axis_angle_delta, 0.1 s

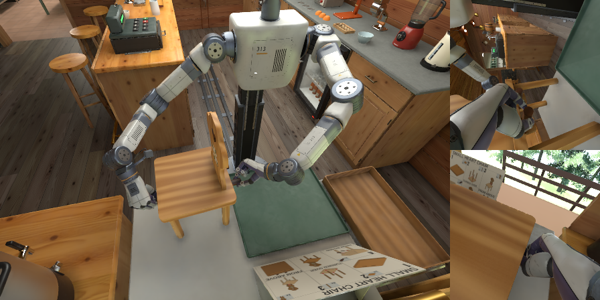R 533 -511 183, -5 34 -94, 99 13 0, 0, tips 34 65 102, 21 42 63, 5 40 64, -10 38 59, -22 37 55. L 498 -199 211, 12 -76 -64, 99 16 0, 8, tips 17 -30 124, 16 -60 125, 7 -45 63, -10 -43 56, -22 -41 51. Base. Camera 937 -315 916, -65 10 -76, 16 99 -1

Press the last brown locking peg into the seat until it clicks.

right position: 0.0 0.0 0.0; rotation: -0.97 0.11 -0.23 0.1; thumb: 0.1 0.0 -0.1; index: 0.0 0.0 0.1; middle: 0.0 0.0 0.0; ring: 0.1 0.0 0.0; little: 0.0 0.1 0.0
left position: 0.0 -0.2 0.0; rotation: 0.08 -0.47 0.88 0.2; gripper: 0.0; thumb: 0.4 -3.6 -1.6; index: 0.7 3.3 -1.8; middle: 0.0 0.0 0.0; ring: 0.0 0.0 0.0; little: 0.0 0.0 0.0
base: 0.0 0.0 0.0
